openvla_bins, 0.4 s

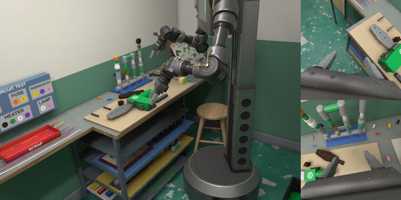R 33 -340 2019, -38 66 65, 58 -38 72, 80. L 5 -4 1490, -50 79 34, -2 -41 91, 84. Base. Camera 797, -8 -91 -41

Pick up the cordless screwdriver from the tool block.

153 82 190 148 192 169 185 128 128 128 128 128 128 195 128 128 128
